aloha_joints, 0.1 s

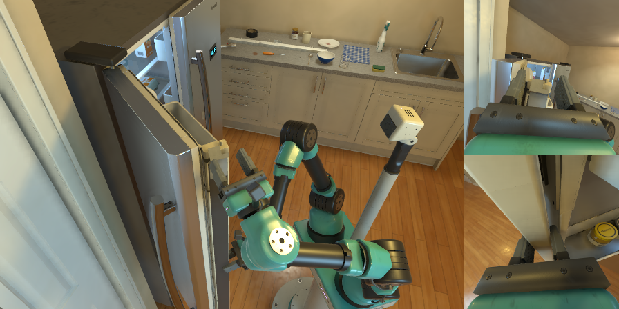R joints -33 27 127 -133 48 138, 583 63 1148, 92 9 -37, 10 -100 0, 30. L joints -14 21 55 -90 -61 -82, 589 136 1718, 25 -86 44, -96 -27 2, 53. Camera 702 591 2176, -19 -71 -68, -97 26 0
[-0.246, 0.366, 0.963, -1.567, -1.061, -1.439, 0.57, -0.579, 0.469, 2.209, -2.319, 0.830, 2.403, 0.32]

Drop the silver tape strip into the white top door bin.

[-0.219, 0.408, 0.937, -1.513, -1.189, -1.428, 0.57, -0.579, 0.469, 2.209, -2.319, 0.830, 2.403, 0.00]
